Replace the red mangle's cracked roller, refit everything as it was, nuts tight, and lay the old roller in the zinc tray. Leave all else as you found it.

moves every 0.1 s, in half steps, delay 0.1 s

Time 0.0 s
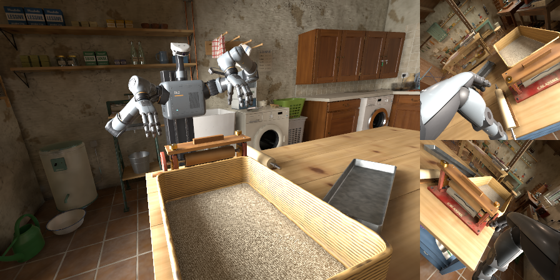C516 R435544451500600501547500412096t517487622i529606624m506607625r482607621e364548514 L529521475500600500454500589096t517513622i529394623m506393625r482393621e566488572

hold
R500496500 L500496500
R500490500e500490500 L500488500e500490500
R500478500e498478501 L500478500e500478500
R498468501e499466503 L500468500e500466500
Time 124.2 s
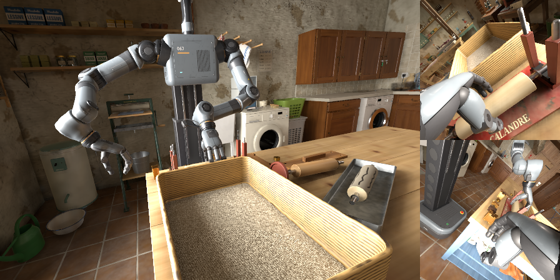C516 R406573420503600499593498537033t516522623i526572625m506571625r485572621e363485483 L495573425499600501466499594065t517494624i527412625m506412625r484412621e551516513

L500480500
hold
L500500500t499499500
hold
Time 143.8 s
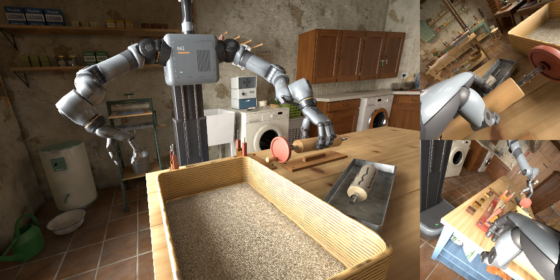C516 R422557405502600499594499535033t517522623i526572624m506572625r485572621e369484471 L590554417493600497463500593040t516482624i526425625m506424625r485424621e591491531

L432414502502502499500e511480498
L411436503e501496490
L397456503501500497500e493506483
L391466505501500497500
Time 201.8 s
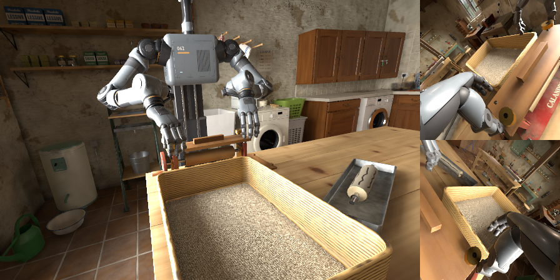C516 R466547398499600501565502424073t516502624i528591625m506591625r484590621e385506475 L530546433501600500500500600072t516498624i528410625m506409625r483409622e575510535

R534502533t502501500 L466500467t503497500
R549502513t504502500 L450500490
R544498483t505505500 L454502521t507499500
R527498458t503509501 L474502544
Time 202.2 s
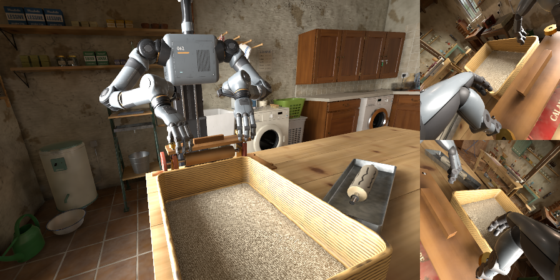C516 R471547403498600502566502425079t515495623i528591625m506591625r484590621e387508476 L524546426501600500500500600068t513493624i528410625m506409625r483409622e571512528

R496498450t499510501 L506504549t504506500
R467500457498500501500t494509501 L532504539t500508500
R449502484t493505500 L547504510t496508499
R448504515t491499499 L548502483t493505499
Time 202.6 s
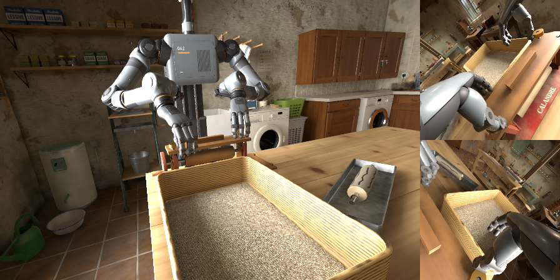C516 R473547395499600501565502424066t524508624i528591625m506591625r484590621e390508471 L524546435500600500500500600071t525496624i528410625m506409625r483409622e572513535

R471506540t493493499 L526500459t492498500
R501506552t496487500 L499498448t493493500
R531504537t501487500 L469498460t498492501
R550502515t506492500 L451500487t503493501
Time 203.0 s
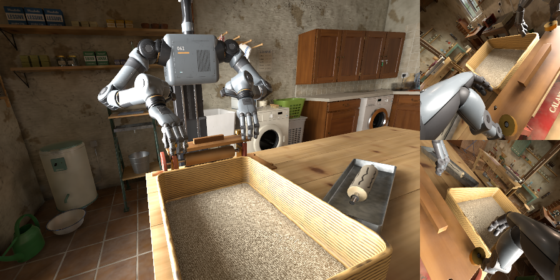C516 R467547401498600501566502425068t509507623i528591625m506591625r484590621e384507477 L529546429501600500500500600078t512503622i528410625m506409625r483409622e573511531

R547500484t508499501 L454502521t506496501e490508499
R534498461t508506501 L474502544t508501501e502506525
R503498450t502511501 L507504548t505505500
R474498453t495513501 L539506537t502508500
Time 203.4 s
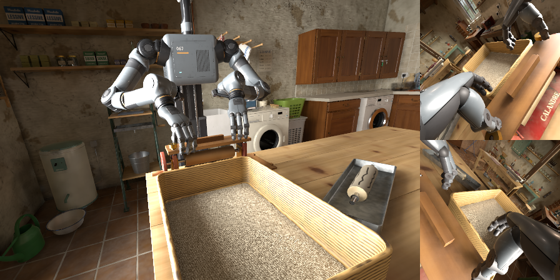C516 R474547401499600502565502424084t523491622i528591625m506591625r484590621e390509474 L520546431501600499501501600064t517490624i528410625m506409625r483409622e571513530

R451502477t489511500 L552506509t498508499
R441504505t484506500 L548504478t493505499
R460508534t489495500 L519500456t493499500
R487510549t491486500 L490498449499502498500t495496500
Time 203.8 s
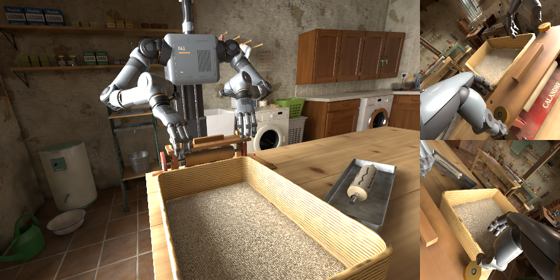C516 R469546396499600501565501424057t520518623i528591625m506591625r484590621e387507474 L530547434500600500499500600077t520503623i528410625m506409625r483409622e575511536

R521508543t497481500 L463498465t499495500
R548506526t503480500 L450498492t502494501
R552500492t508489500 L459498525t505497501
R540498466t512498501 L480500546t505501501
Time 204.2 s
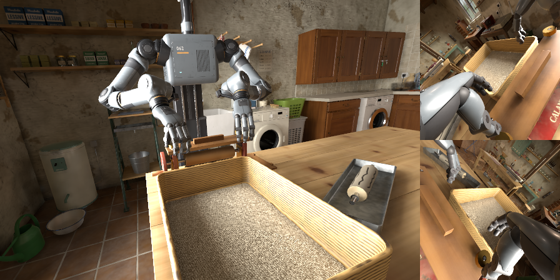C516 R469547402498600501566502425077t504498621i528591625m506591625r484590621e386508477 L523547426501600500501500600070t512496623i528410625m506409625r483409622e571512527

R518498457t515506503 L516504549501498502500
R497498459t515515504 L545506535501498502500t501503500
R483500482t515519504 L557506503
R474502515t514518502 L552504478e521482496
